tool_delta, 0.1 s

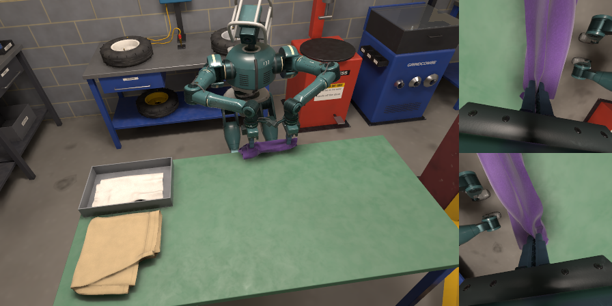R 63 923 1032, 1 100 -1, 13 -1 -99, 3. L 250 950 1078, 1 100 0, -13 1 99, 4. Base. Camera 1823, -3 69 73, 100 5 0

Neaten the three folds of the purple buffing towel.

R500505501500500500497 L500498501500500500496
